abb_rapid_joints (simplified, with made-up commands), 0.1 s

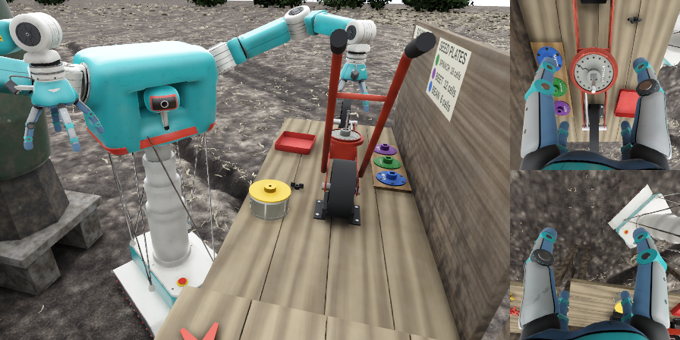R joints 91 99 -59 129 119 -98 -35, 318 -347 1017, 1 0 -100, 0 100 0, 126, tips 0 -73 123, 72 0 123, 0 72 123, -72 0 123. L joints 114 78 -109 77 -63 86 -86, 515 454 990, 0 -1 -100, -18 -98 1, 126, tips 0 73 123, 73 0 123, 0 -73 123, -73 0 123. Torso joints 341. Base. Camera 1101 -482 1302, -66 59 -47, 66 75 1
T_ROB_R: MoveAbsJ [91.4,99.1,-59.3,129.3,118.7,-97.8,-35.2], v10, fine, tool0;
T_ROB_R: g_MoveTo 126.1;
T_ROB_R: Set_thumb [0.0,-72.6,123.2];
T_ROB_R: Set_index [72.4,0.0,123.3];
T_ROB_R: Set_middle [0.0,72.4,123.3];
T_ROB_R: Set_ring [-72.4,0.0,123.3];
T_ROB_L: MoveAbsJ [114.1,78.3,-109.1,76.5,-63.3,86.2,-85.7], v10, fine, tool0;
T_ROB_L: g_MoveTo 126.1;
T_ROB_L: Set_thumb [0.0,72.6,123.2];
T_ROB_L: Set_index [73.1,0.0,123.4];
T_ROB_L: Set_middle [0.0,-72.9,122.8];
T_ROB_L: Set_ring [-73.0,0.0,123.3];
Set_torso [341.4];
Set_base [0.0,0.0,0.0];

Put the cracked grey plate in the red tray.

T_ROB_L: MoveAbsJ [112.7,78.3,-109.3,77.3,-63.8,84.4,-85.6], v100, fine, tool0;
T_ROB_L: Set_index [72.5,0.0,123.3];
T_ROB_L: Set_middle [0.0,-72.9,122.7];
T_ROB_L: Set_ring [-73.7,0.0,122.9];
